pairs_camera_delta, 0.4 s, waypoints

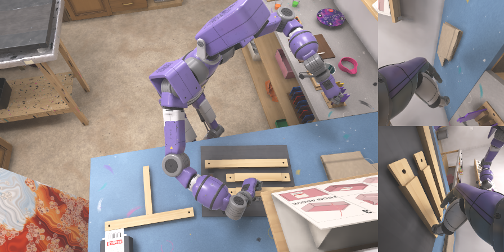R 311 289 1155, 73 35 58, 3 -87 49, 31, tips 15 15 124, 15 78 125, 6 43 74, -10 40 66. L 719 -141 1275, 73 26 63, -13 -86 50, 24, tips 15 -20 124, 15 -74 125, 6 -43 74, -10 -41 66. Base. Camera 1230, -4 -50 -87

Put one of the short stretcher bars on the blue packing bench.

R: position x=+11 y=+14 z=+43 rotation rx=-0.1 ry=-0.5 rz=-1.4 grip=+1 thumb thumb_x=+0 thumb_y=+0 thumb_z=+0 index index_x=+0 index_y=+0 index_z=+0 middle middle_x=+0 middle_y=+0 middle_z=+0 ring ring_x=+0 ring_y=+1 ring_z=-1 | L: position x=+0 y=+0 z=+0 grip=+1 thumb thumb_x=+0 thumb_y=+0 thumb_z=+0 index index_x=+0 index_y=+1 index_z=+0 middle middle_x=+0 middle_y=+0 middle_z=-1 ring ring_x=+0 ring_y=+0 ring_z=-1 | base forward=+0 left=+0 turn_left=+0.0
